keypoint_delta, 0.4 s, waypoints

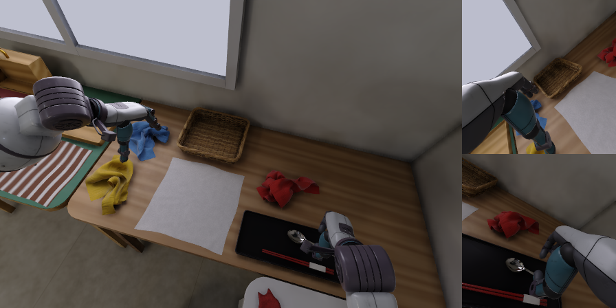R 312 677 183, -1 100 0, 45 1 89, 20, tips 24 28 133, 26 83 135, 8 54 92. L -237 551 428, 0 100 0, -46 0 -89, 119, tips 22 14 152, 30 -130 154, 6 -130 154. Base. Camera 777, 6 81 58, 100 -7 0

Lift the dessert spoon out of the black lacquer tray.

R498529508503501504499500496t500504500i500501500m500500500
